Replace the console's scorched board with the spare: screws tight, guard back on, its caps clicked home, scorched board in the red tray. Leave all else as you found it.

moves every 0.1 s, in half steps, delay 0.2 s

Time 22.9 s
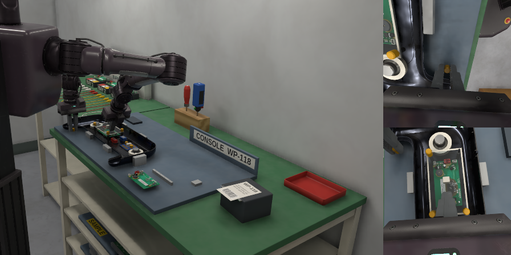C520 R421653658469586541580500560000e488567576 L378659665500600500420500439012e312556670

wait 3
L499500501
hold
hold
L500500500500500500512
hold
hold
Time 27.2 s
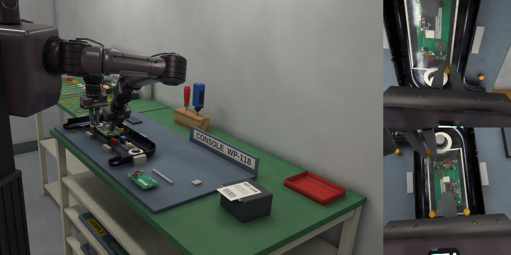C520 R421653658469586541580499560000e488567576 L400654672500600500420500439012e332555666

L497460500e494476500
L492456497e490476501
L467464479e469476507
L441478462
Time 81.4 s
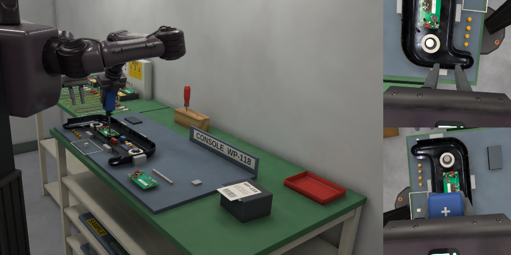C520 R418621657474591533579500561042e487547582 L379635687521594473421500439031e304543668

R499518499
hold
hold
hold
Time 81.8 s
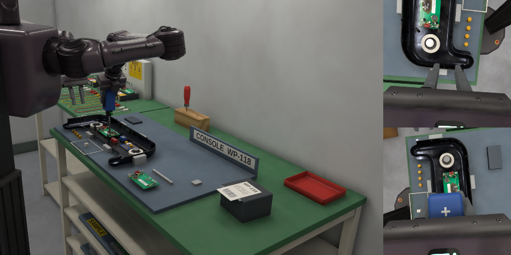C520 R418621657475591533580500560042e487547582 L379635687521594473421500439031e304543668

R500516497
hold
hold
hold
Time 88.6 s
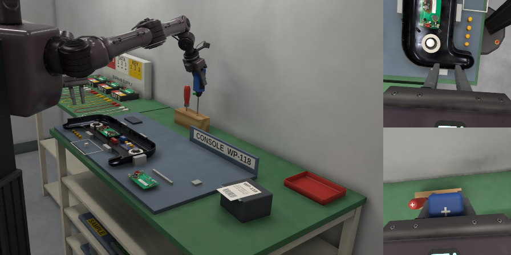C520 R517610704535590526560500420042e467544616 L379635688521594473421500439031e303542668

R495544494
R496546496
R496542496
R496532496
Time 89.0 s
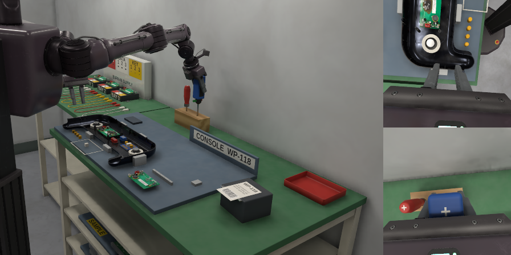C520 R518619704535590526560500420042e468548615 L379635688521594473421500439031e303542668

R496520496
R495512494
hold
R496498496
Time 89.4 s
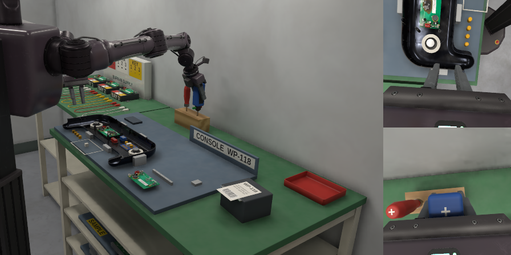C520 R517626704534590526560500420042e468552616 L379635688521594473421500439031e303542668

hold
hold
R496498496500500500520
hold
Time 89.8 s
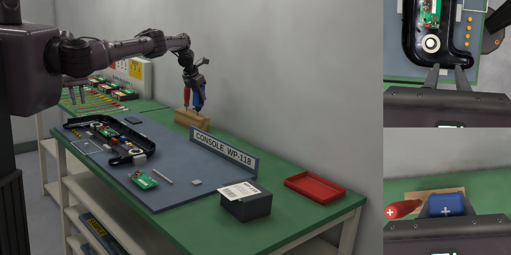C520 R517627704534590526560500420042e468553616 L379635688521594473421500439031e303542668

hold
hold
hold
hold
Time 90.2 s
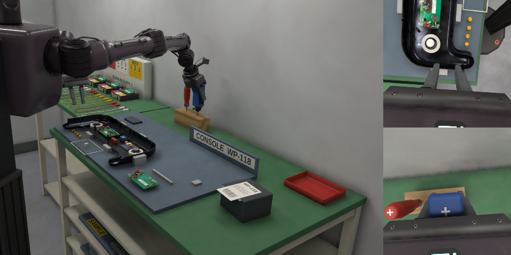C520 R517627704534590526560500420046e468553616 L379635688521594473421500439031e303542668

R495496494
R490486492
R485470487
R477446481e509466481
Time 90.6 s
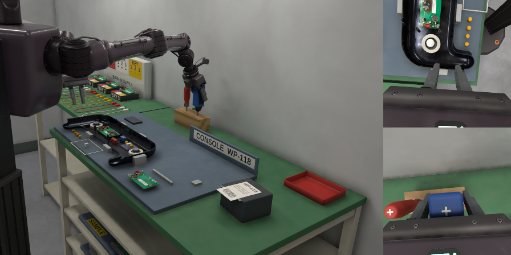C520 R517627704534590526560500420062e468553616 L379635688521594473421500439031e303542668

R470430476
R470432476
R475444479
R482460486
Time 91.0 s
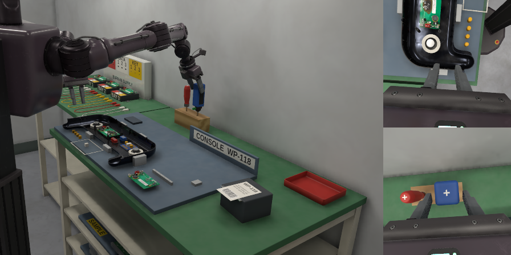C520 R513615700535590527560501420062e472546610 L379635687521594473421500439031e303542668

R489476494
R493490495
hold
hold
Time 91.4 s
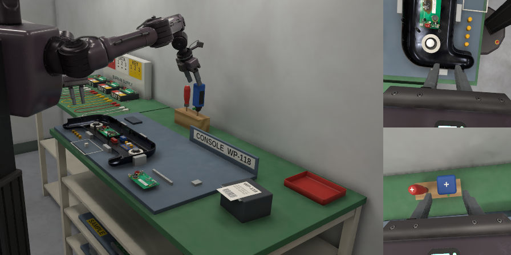C520 R510607698534590526560501420062e474541607 L379635688521594473421500439031e303542668

R497496497
hold
R489500494500496500460
R475506488500490500460
R454514477500478500460
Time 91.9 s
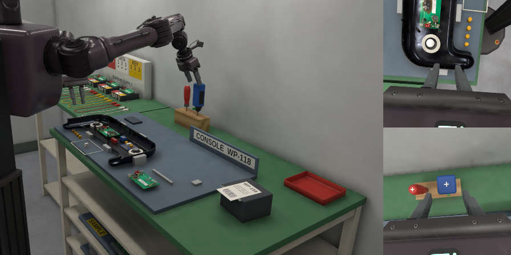C520 R509607698534590526560501420062e474541607 L379635688521594473421500439031e303542668

R427524464500464500500
R404532455500454500460e535510438
R392538450500448500473e530512440
R385542448500444500500e525518445
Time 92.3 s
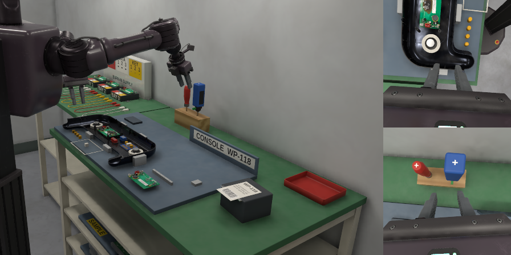C520 R497612693528590533576500435033e480542597 L379635688521594473421500439031e303542668

R384542447500442500500e519520453
R385542445499442501500
R385542445499442501500
R385542445499442501500
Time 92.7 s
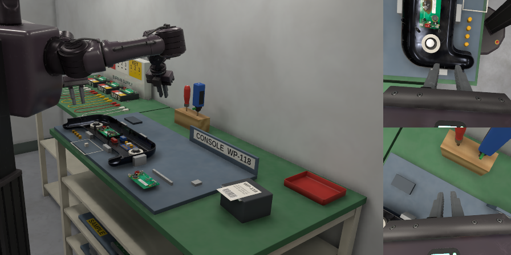C520 R473621681513590542596500472013e486546583 L379635687521594473421500439031e303542668

R385542445499444501500
R384542444500444500500e501510499
R385540442500444500500e498508510
R391542443499446501500e496510520
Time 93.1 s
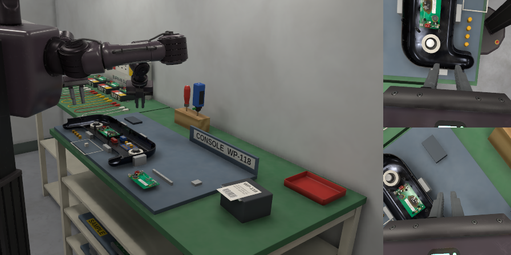C520 R447631669494590542599500516013e488551577 L379635687521594473421500439031e303542668

R399544446499450501500e496510525
R418548458500460500500
R446554473500474500500
R471558483499486501500
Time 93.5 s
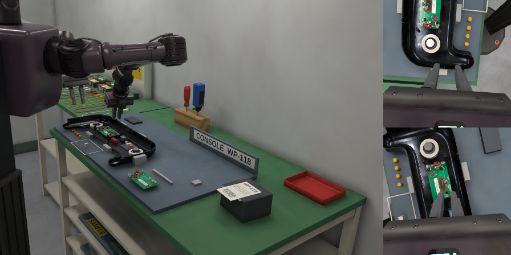C520 R424641657478591536585500553013e488552579 L379635687521594473421500439031e303542668

R488554492500494500500
R497542497
R500528497
R499516499
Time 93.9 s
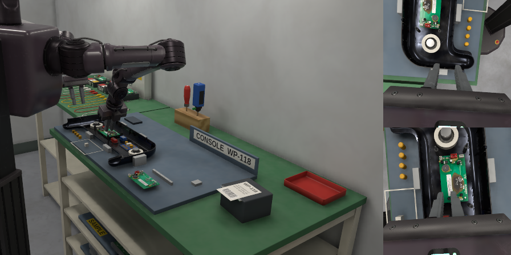C520 R419653654475591533579500561013e487557585 L379635688521594473421500439031e303542668

hold
hold
hold
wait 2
R501498501
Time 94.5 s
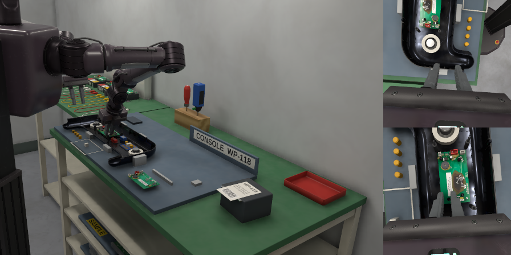C520 R419657654475591534579500561013e486559586 L379635688521594473421500439031e303542668

hold
hold
R499498499500500500487
hold
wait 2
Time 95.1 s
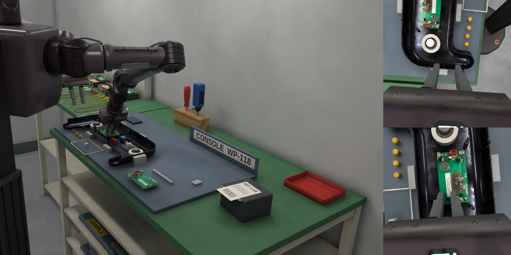C520 R419656655474591534579500561013e486559586 L379635688521594473421500439031e303542668

R499498499
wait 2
R499488499
R500474497e500486497
R503454494e503480486
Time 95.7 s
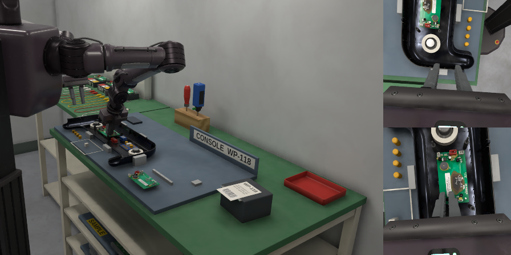C520 R419656655474591534579500561006e486559586 L379635688521594473421500439031e303542668

R511442482e507482469
R532454449e515494427
R553478419e515510383
R565496402
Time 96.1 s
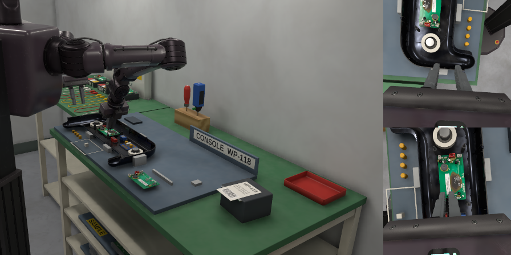C520 R421648653474591534579500561006e488555581 L379635688521594473421500439031e303542668

R568500397
R570500396
R571500397e442526344
R571502397e427514364
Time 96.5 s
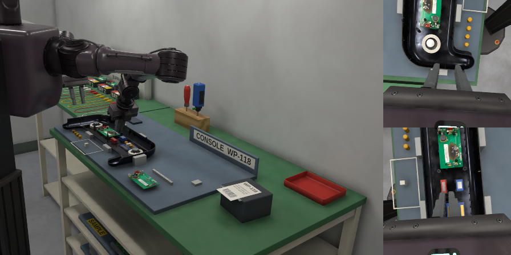C520 R435645633474590534579500561006e488561547 L380635687521594473421500439031e303542668

R570502396e416512381
R571500397e414502400
R573502396e420494424
R573506396e433488445
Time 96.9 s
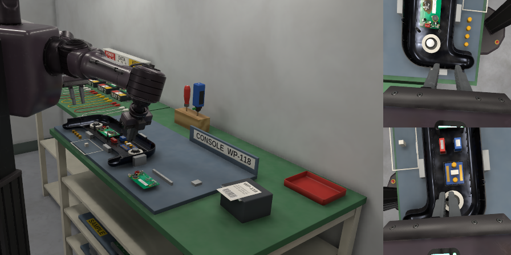C520 R451645611474590534579500561006e471566514 L379635687521594473421500439031e303542668

R570512401e448480461
R562518411e466482474
R552520423e478486485
R535522444e489492494
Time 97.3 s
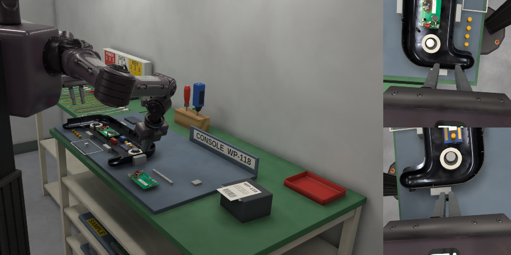C520 R467647588474590534579500561006e454563500 L379636687521594473421500439031e304543668

R521522464e500496500
R511520482e506502503
R502518496
R497510500
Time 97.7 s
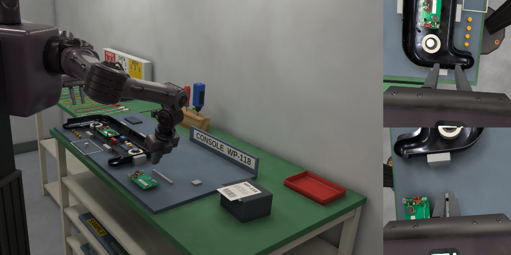C520 R476652575474590534579500561006e450561498 L379635687521594473421500439031e304542668

hold
hold
R499498499
hold
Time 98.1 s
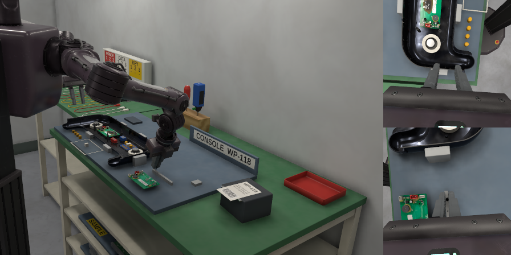C520 R476654575474591534579500561006e451562498 L379635687521594473421500439031e304543668

hold
R496502498
R494504497
hold
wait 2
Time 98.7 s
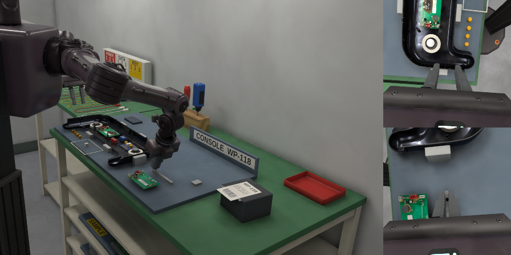C520 R476655575474591534579500561006e451562498 L379635688521594473421500439031e304543668

R499504499
R499508499
R497508500
R497508500
hold
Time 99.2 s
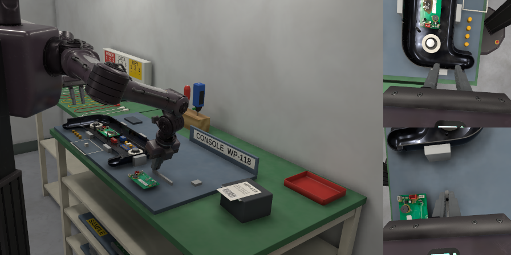C520 R476656574474591534579500561006e451562498 L379635687521594473421500439031e304543668

hold
R499500499500500500510
R499500499500500500507
hold
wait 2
